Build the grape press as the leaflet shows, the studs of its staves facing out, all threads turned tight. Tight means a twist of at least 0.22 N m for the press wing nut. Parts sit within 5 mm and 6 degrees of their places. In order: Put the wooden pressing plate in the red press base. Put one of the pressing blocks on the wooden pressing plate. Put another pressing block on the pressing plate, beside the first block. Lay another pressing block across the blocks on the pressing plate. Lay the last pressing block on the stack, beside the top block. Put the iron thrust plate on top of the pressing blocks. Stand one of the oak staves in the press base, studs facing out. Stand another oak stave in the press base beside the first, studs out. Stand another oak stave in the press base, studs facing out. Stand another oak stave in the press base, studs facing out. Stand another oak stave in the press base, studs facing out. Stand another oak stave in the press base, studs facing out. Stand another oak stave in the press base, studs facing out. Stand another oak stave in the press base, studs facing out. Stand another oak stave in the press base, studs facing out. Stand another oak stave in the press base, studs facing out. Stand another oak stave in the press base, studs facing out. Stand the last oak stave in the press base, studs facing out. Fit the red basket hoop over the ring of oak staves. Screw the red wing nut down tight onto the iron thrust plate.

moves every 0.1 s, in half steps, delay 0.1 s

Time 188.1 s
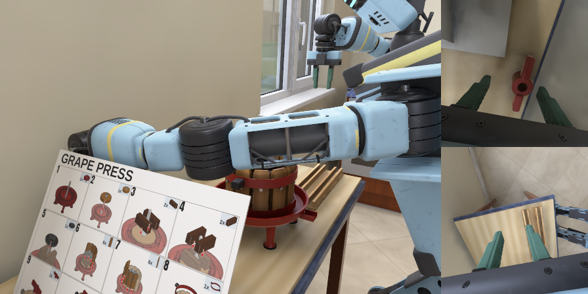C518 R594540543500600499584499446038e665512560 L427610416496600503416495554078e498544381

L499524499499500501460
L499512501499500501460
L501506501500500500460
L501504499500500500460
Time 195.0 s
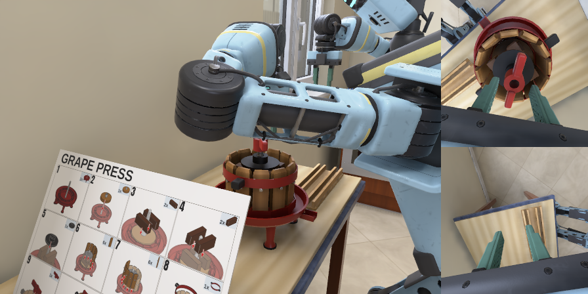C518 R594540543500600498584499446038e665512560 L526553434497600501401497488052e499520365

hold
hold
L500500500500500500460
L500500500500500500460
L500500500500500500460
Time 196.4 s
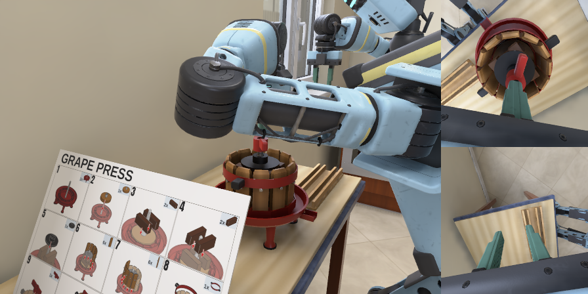C518 R594540543500600498584499446038e665513560 L528553433498600501401498488000e499519365

L545510483499500496500
L530524488
L516530494
L504528499
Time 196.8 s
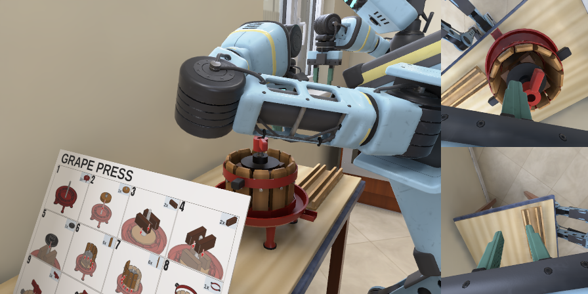C518 R594540543500600498584499446038e665513560 L536555430500600500401500488000e499520366

L496520490499496499500
L487508471499488499500
L468502462500480500500e514502441
L442500464501472501500
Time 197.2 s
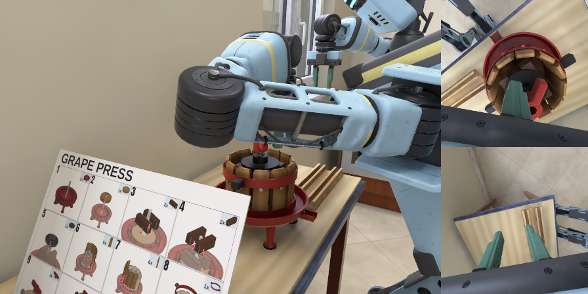C518 R594540543500600498584499446038e665513560 L535560427500600499401500484000e499522362

L424500486500468500500
L420500514500466500500
L432502544500466500500
L454502568500468500500
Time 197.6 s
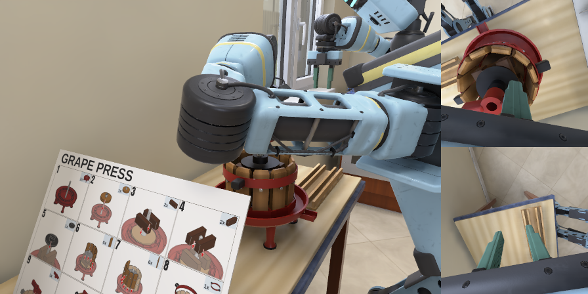C518 R594540543500600499584499446038e665513560 L521560424500600500408500461000e502524352

L483500579500468503500e484484577
L517500580500466503500
L547500566501466501500
L569502542500468500500
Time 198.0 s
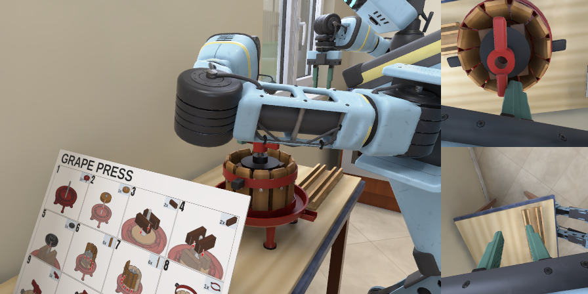C518 R594540543500600499584499446038e665512560 L516560440500600499421500439000e499522368

L579502512500468500500
L577502480500466500500e502484511
L564500452500466500500e502482479
L541500429500466500500
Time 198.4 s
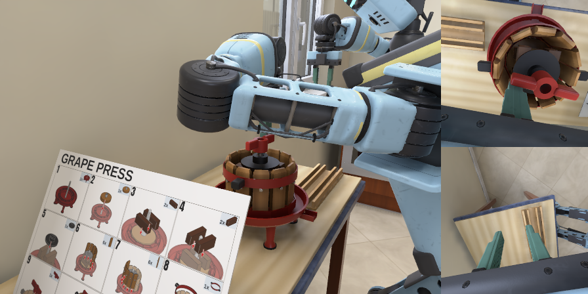C518 R594540543500600498584499446038e665513560 L532560443500600500438500421000e498520376

L510500420500466500500
L479502421500468500500
L452502436499468499500
L429502462499466499500
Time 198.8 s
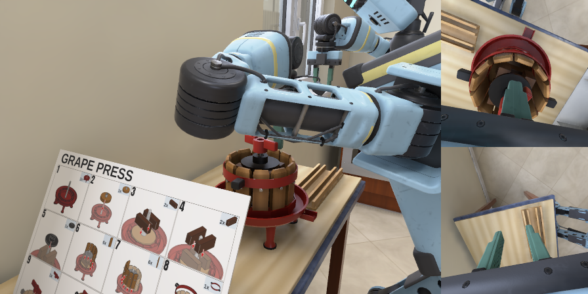C518 R594540543500600498584499446038e665513560 L535561427500600500460500408000e500520361

L421500494499466501500
L423500525499468501500e497500506
L439502551500468500500e489492538
L462502574500466500500
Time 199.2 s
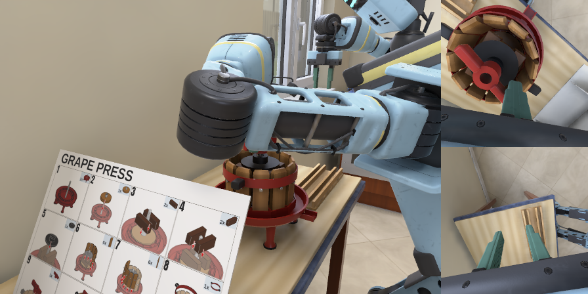C518 R594540543500600499584499446038e665513560 L519561425500600499485499401000e502522352

L495500580500466503500
L528500578500468503500
L554502559501468501500
L574502533500466500500
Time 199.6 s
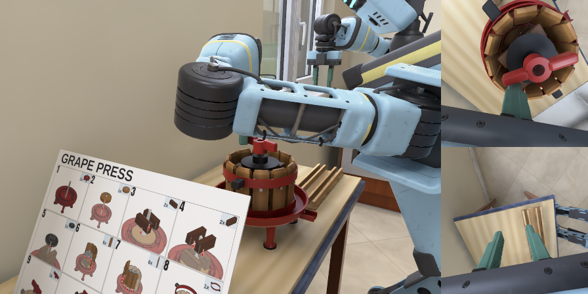C518 R594540543500600499584499446038e665513560 L517561441500600499511499401000e499520369

L579502500500466500500e503478527
L576500470500468500500
L557500444500468500500
L531502425500466500500
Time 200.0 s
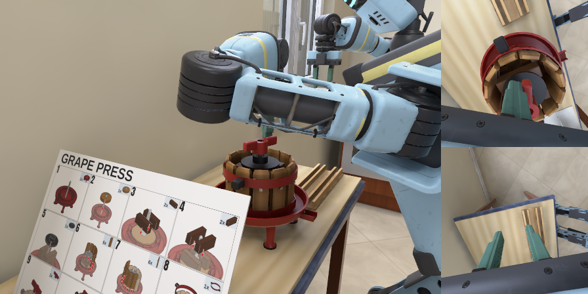C518 R594540543500600498584499446038e665512560 L534561442500600499535499406000e499516375

L499502419500466500500
L468500424500466500500
L443500444499466499500
L425502472499468499500
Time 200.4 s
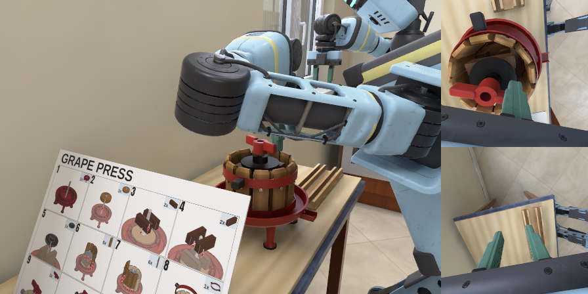C518 R594540543500600498584499446038e665512560 L534561426499600500558500419000e501518358

L419502504500468500500e508506479
L425502537499466501500e494498520
L448500562499466501500e484494553
L474500578499468501500e482488574
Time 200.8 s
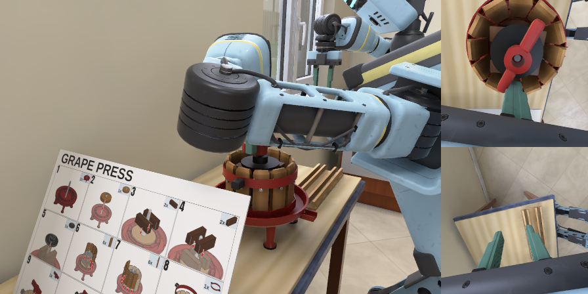C518 R594540543500600499584499446038e665513560 L518562426501600499577499436000e502520352

L505500579501468501500e486486582
L537502572501468501500e490486577
L560502550501466501500e496482564
L578502523500466500500e500482544
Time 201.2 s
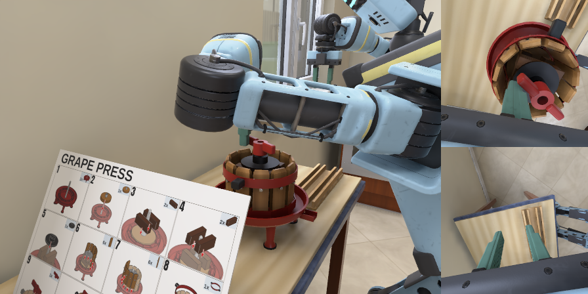C518 R594540543500600499584499446038e665512560 L518562442500600499590499457000e499517369

L580500492500468500500e504480519
L572500460500468500500e505484490
L549500435500466500500
L520502419500466500500
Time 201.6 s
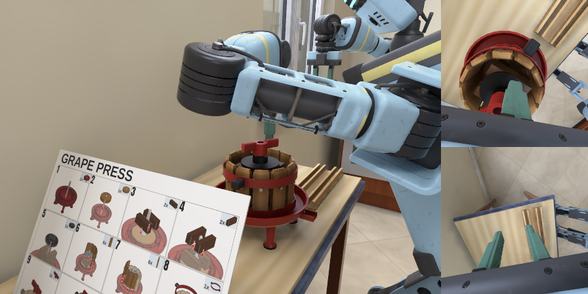C518 R594541543500600498584499446038e665513560 L535562441500600499598500481000e500513374

L488502419500466500500
L459500432500466500500
L437500455499468499500
L421502483499468499500
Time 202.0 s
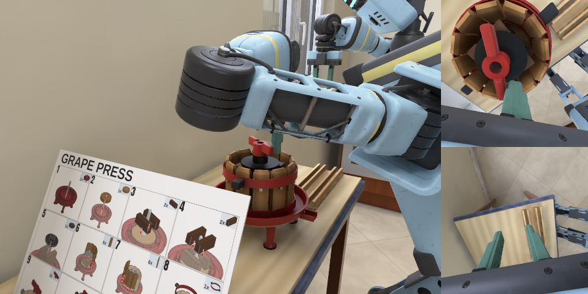C518 R594540543500600498584499446038e665513560 L533562425500600500600500507000e502516356

L420502514499466501500
L432502544499466501500e490494528
L455502558500472500500
L481500556500478503500
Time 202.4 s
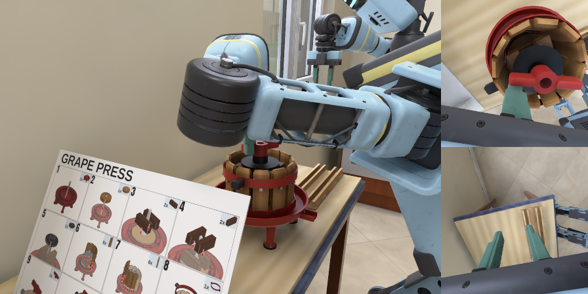C518 R594540543500600499584499446038e665513560 L517563427501600499595499532000e503518353

L500500538500484503500
L504500519
L500494503
L500482494
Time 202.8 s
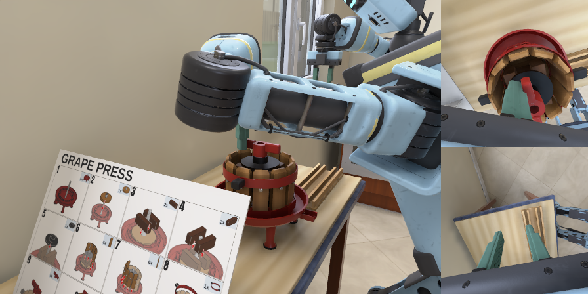C518 R594540543500600499584499446038e665513560 L515563435500600498590500544000e501516361

L503472492500500500540
L509466489500500500540
L523472492500500500540
L544488497500500500532
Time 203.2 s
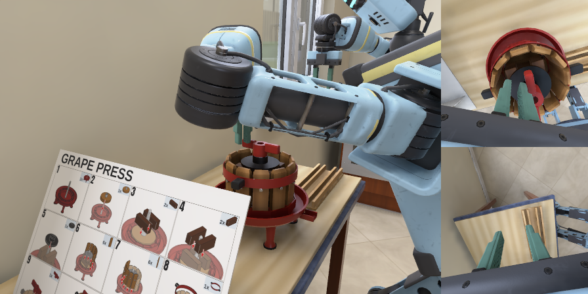C518 R594540543500600498584499446038e665513560 L516558434500600499590500544020e501514360

L549500503
L541504503e500490511
L523504501e501492507
L508502500e500496500
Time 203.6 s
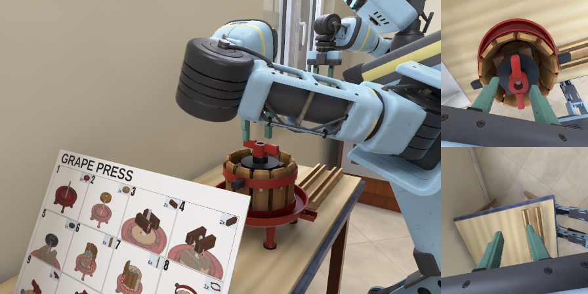C518 R594540543500600498584499446038e665513560 L525556434500600499590501544052e501512362

hold
hold
L500500500
L500500500500504500500
L500500500501512499500
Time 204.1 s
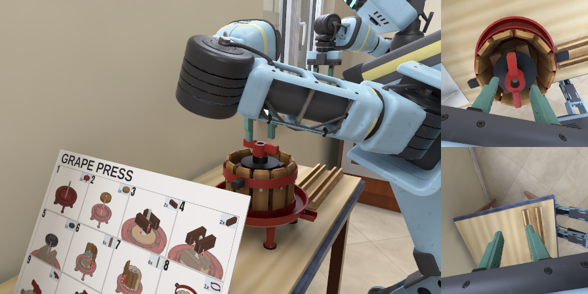C518 R594540543500600498584499446038e665513560 L526557434500600499590500544052e502511362

L501500501501518499500
L501500501501518501500
L500500500501514501500
L500500500
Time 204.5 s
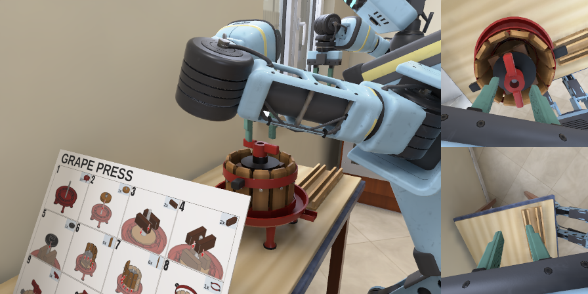C518 R594540543500600498584499446038e665513560 L526556434500600500594500533052e501512362

hold
hold
L500514500
L500526500
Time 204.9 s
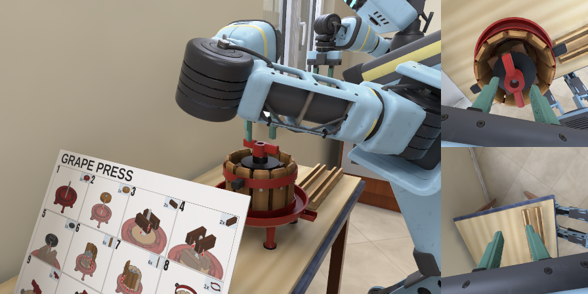C518 R594540543500600498584499446038e665513560 L526556434500600500595500531052e501512362

L500530500
L500528500500506500500
L500518500500536500500
L500506500500568500500e497508497
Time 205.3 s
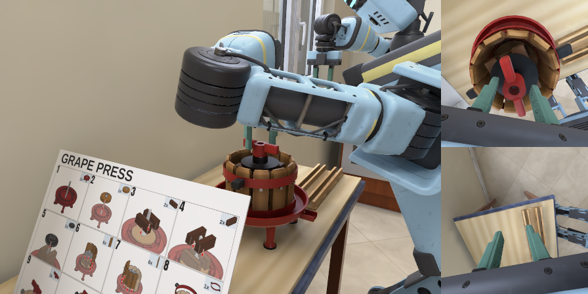C518 R594540543500600498584499446038e665513560 L526563434500600500596500529052e501515362

L500500500500582500500
L500500500500586500500
L500502500500588500500e499508501
L500500500500586500500
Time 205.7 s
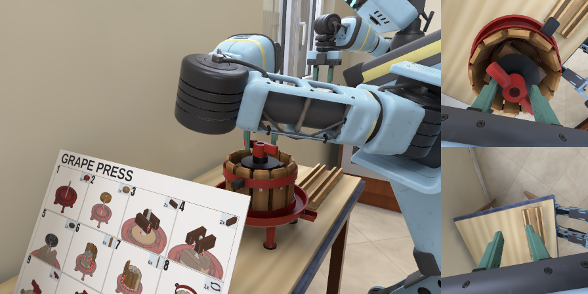C518 R594540543500600499584499446038e665512560 L526563434500600500596500472052e500518362

L500500500500586500500
L500500500500582500500
L500500500500560500500e499504501
L500500500500538500500
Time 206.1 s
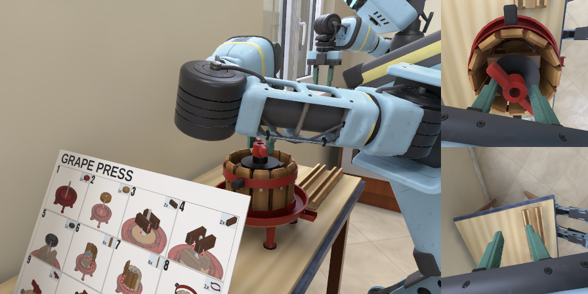C518 R594540543500600498584499446038e665513560 L526563434500600500560500420052e500520363

R500500500 L500500500500530500500
L500502500500528500500
L500500500500526500500
L500500500500526500500
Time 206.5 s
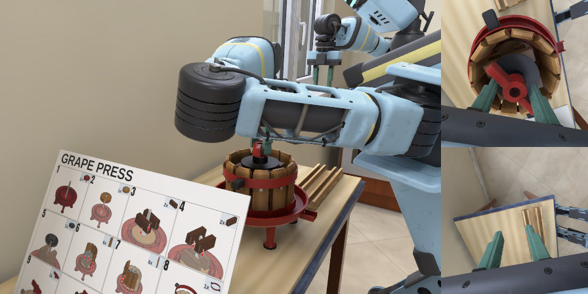C518 R594540543500600498584499446038e665512560 L526563434500600500537500407053e500521363

L500500500500528500500
L500500500500528500500
L500500500500528500500e500494497
L500500500500496500500e500500497
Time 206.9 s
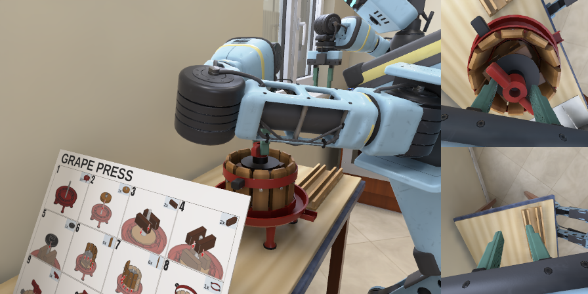C518 R594540543500600498584499446038e665512560 L526564434500600500518500402053e499522363

hold
hold
hold
L500500500500502500500
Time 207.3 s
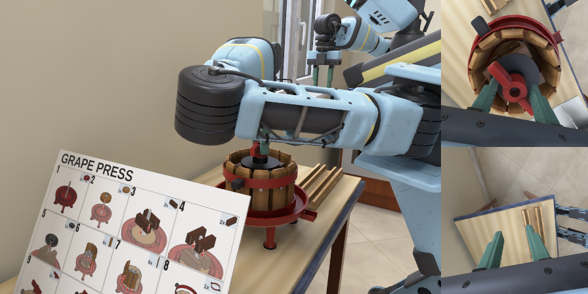C518 R594540543500600499584499446038e665512560 L526563434500600500520500402052e499521363

L500500500500498500500
L500498500500480500500
L500494500500460500500
L500486500500468500500
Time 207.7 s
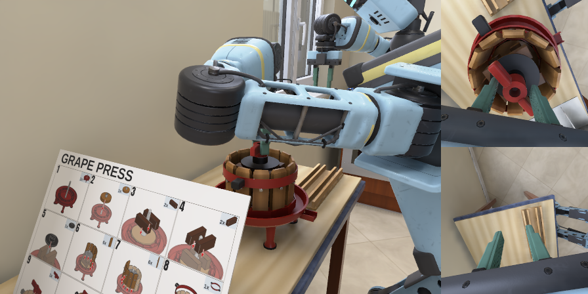C518 R594540543500600498584499446038e665512560 L526563434500600500525500403052e499521363

L500476500
L503458497500498500500
L510440493500500500518
L525434485
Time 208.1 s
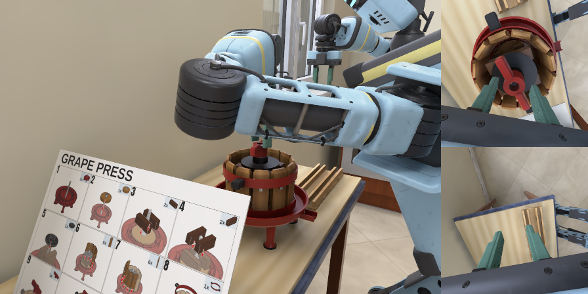C518 R594540543500600498584499446038e665512560 L527558434500600500539500408052e500519363

L538440476e510460493
L547460468
L552480465
L544494471
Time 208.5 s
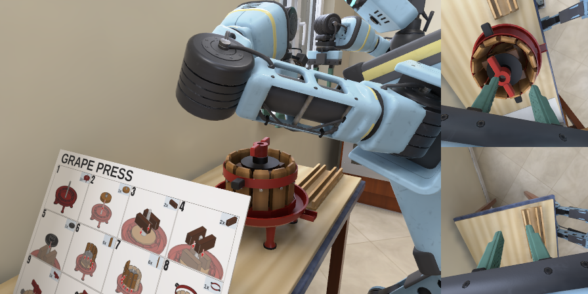C518 R594540543500600498584499446038e665512560 L534545429500600501539501408053e502511362

L526496481
L512498492
hold
hold
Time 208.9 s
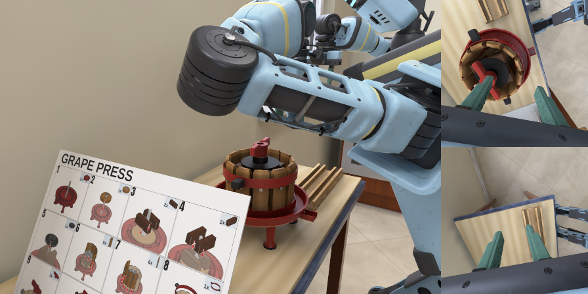C518 R594540543500600498584499446038e665512560 L541544424500600501539501408070e502509361

L500500500
hold
hold
hold
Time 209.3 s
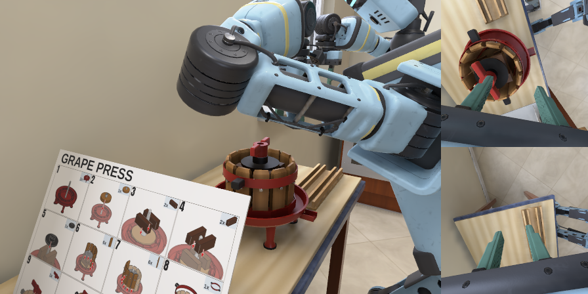C518 R594540543500600498584499446038e665512560 L541544424500600501539501408070e502509361

hold
hold
hold
hold
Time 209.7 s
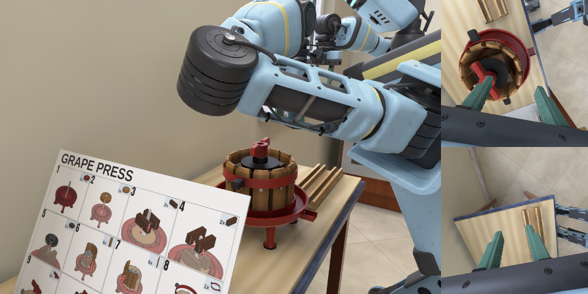C518 R594540543500600498584499446038e665512560 L541544424500600501539501408070e502509361

done
